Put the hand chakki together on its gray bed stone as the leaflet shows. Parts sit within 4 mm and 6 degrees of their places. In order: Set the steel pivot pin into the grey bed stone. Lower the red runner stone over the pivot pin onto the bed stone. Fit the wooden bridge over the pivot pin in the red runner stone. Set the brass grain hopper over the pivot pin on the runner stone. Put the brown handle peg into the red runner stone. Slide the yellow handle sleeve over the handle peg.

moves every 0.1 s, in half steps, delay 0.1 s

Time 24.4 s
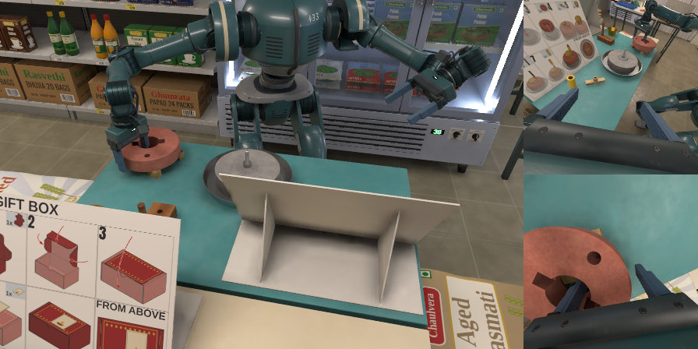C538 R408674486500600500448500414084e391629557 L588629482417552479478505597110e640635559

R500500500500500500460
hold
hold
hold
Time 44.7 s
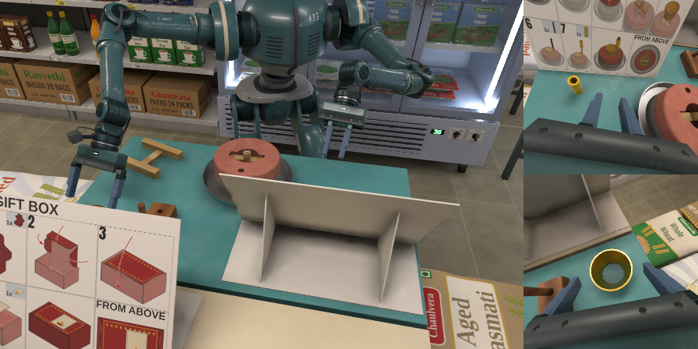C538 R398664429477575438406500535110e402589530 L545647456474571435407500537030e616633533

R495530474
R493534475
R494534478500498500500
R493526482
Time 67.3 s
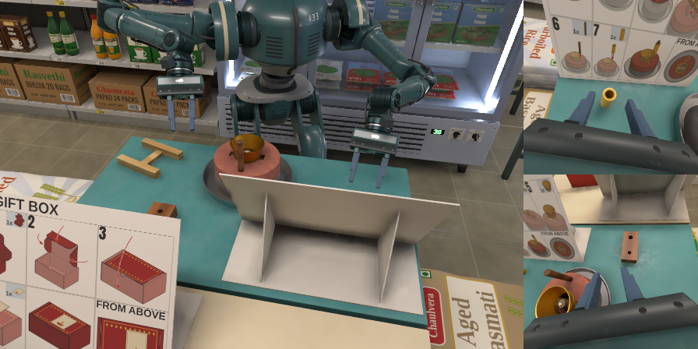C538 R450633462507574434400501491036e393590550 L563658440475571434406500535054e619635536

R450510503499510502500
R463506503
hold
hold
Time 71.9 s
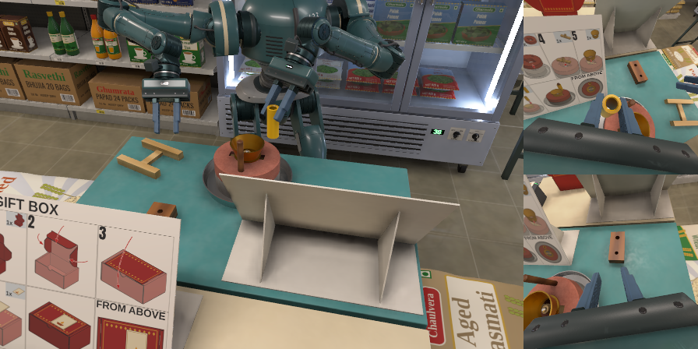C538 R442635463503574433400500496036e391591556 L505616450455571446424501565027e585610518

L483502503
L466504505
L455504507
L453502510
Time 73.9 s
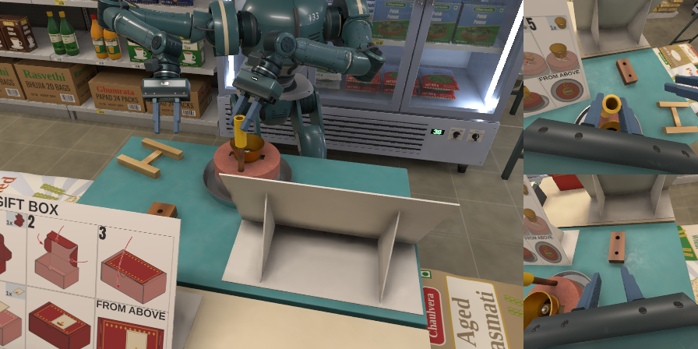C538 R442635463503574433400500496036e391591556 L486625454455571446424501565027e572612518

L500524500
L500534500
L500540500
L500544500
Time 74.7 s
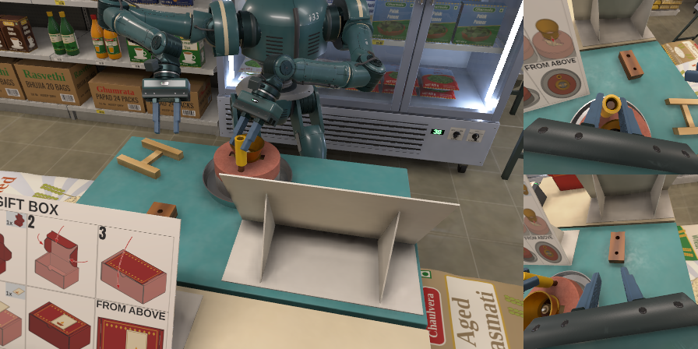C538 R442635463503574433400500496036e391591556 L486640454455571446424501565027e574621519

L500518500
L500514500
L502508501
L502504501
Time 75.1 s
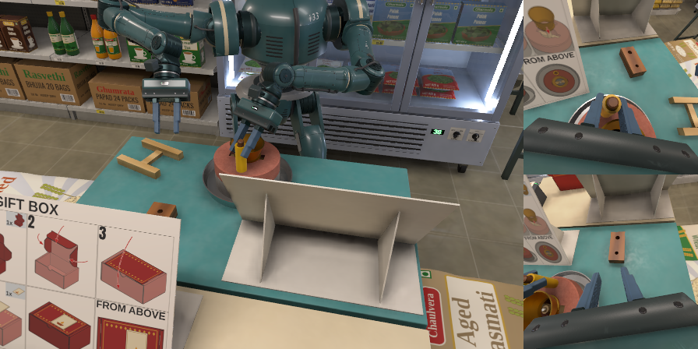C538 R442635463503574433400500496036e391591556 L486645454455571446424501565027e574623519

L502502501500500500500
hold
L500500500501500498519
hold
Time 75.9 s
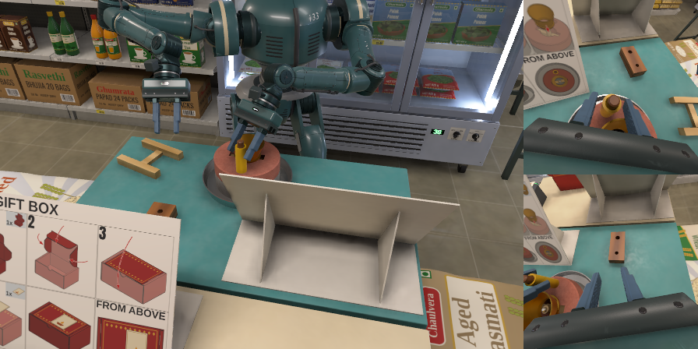C538 R442635463503574433400500496036e391591556 L486645454454571446424501565046e574623519

L507476508
L511462513
L514454515
L518456516
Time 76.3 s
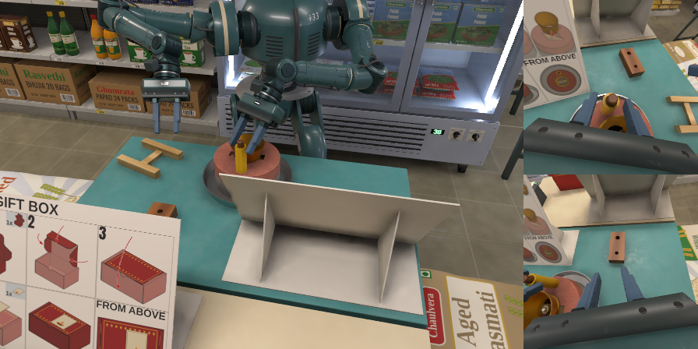C538 R442635463503574433400500496036e391591556 L487640456454571446424501565046e576621519

L524464518501498498500e518490499
L541470522501496498500
L560476527501496498500
L578480532503494500500
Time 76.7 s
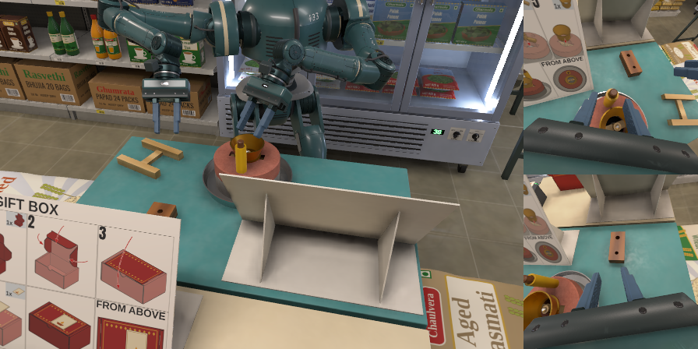C538 R442635463503574433400500496036e391591556 L493632460456571445423501564046e582619519

L587482537503492500500
L592484538504492498500
L592484538504492498500
L590486536504492498500
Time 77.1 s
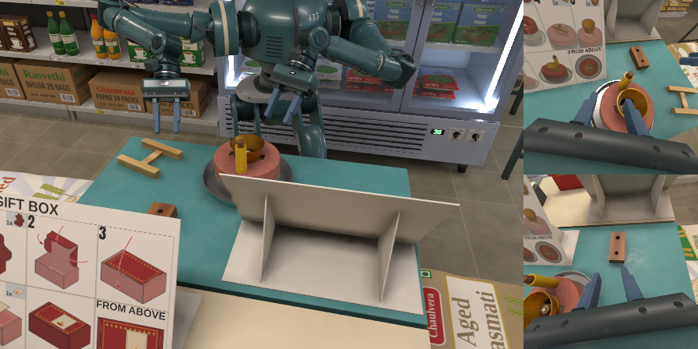C538 R442635463503574433400500496036e391591557 L512627468459572444420501560046e598619522

L584486534504494498500
L570490529504496498500
L559492524501496498500
L552492521501496498500
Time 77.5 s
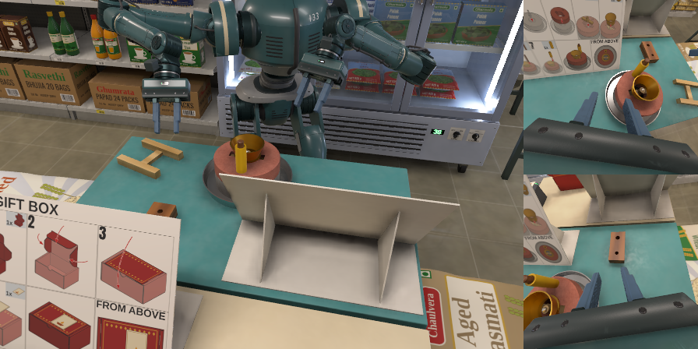C538 R442635463503574433400500496036e391591557 L530624476463574444417500556046e613619528

L546494519503496500500
L527496510
L508500503
hold
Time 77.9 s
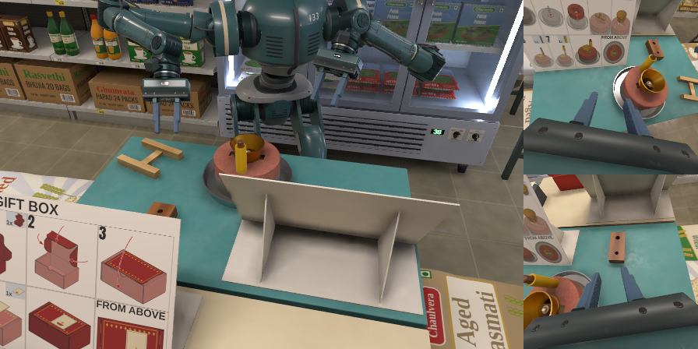C538 R442635463503574433400500496036e391591557 L539623480464574443416500554046e620619532

hold
hold
hold
hold
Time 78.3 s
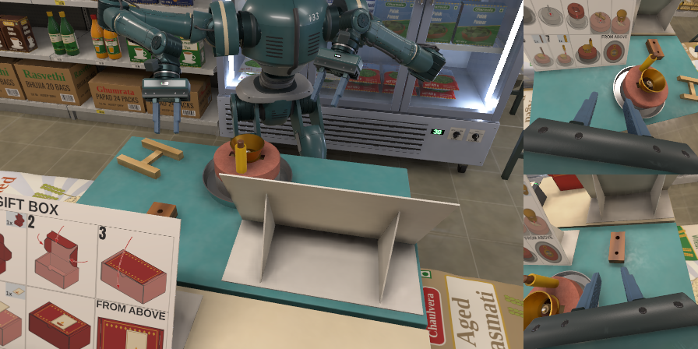C538 R442635463503574433400500496036e391591556 L539623479464574443416500554046e620619532

hold
hold
hold
hold
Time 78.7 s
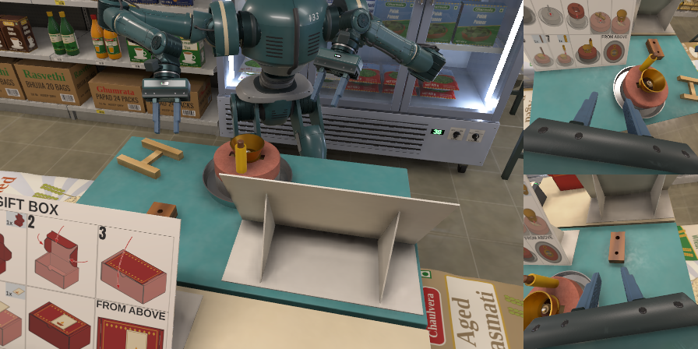C538 R442635463503574433400500496036e391591556 L539623479464574443416500554046e620619532

done
